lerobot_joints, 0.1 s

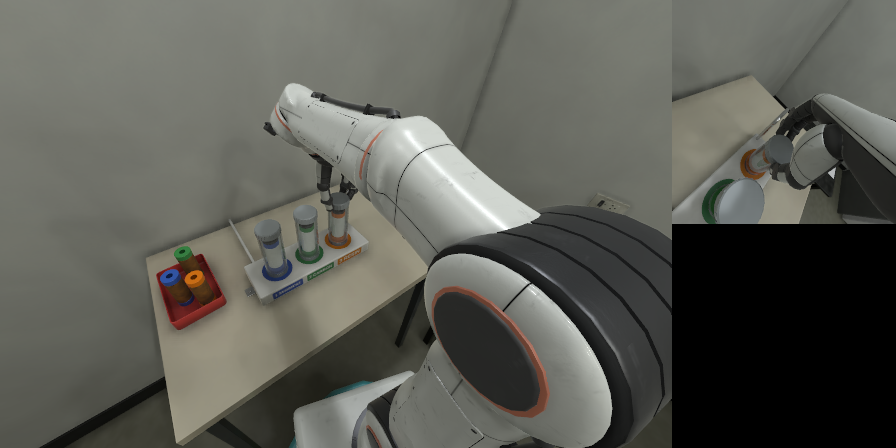R joints -9 -6 105 -59 81 52, 562 -29 198, 1 1 -100, 56 -83 0, 52, tips 19 30 176, 35 102 178, 10 103 178, -14 61 79, -31 60 72. Torso joints 315. Camera 22 134 609, 72 -21 -67, -28 -96 0
{"j1.pos": -9.3, "j2.pos": -6.2, "j3.pos": 104.6, "j4.pos": -58.6, "j5.pos": 80.7, "j6.pos": 52.2, "grip.pos": 38, "thumb_x.pos": 18.7, "thumb_y.pos": 29.5, "thumb_z.pos": 176.3, "index_x.pos": 35.4, "index_y.pos": 102.0, "index_z.pos": 178.0, "middle_x.pos": 9.9, "middle_y.pos": 103.4, "middle_z.pos": 177.9, "ring_x.pos": -14.2, "ring_y.pos": 60.7, "ring_z.pos": 79.2, "little_x.pos": -31.2, "little_y.pos": 59.9, "little_z.pos": 71.9, "t1.pos": 315.1}

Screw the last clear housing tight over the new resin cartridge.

{"j1.pos": -11.7, "j2.pos": 1.3, "j3.pos": 96.6, "j4.pos": -67.6, "j5.pos": 99.1, "j6.pos": 62.5, "grip.pos": 26, "thumb_x.pos": 25.6, "thumb_y.pos": 68.7, "thumb_z.pos": 165.3, "index_x.pos": 32.0, "index_y.pos": 83.4, "index_z.pos": 173.7, "middle_x.pos": 8.7, "middle_y.pos": 83.4, "middle_z.pos": 171.0, "ring_x.pos": -14.5, "ring_y.pos": 60.4, "ring_z.pos": 79.6, "little_x.pos": -30.7, "little_y.pos": 59.8, "little_z.pos": 71.9, "t1.pos": 315.3}
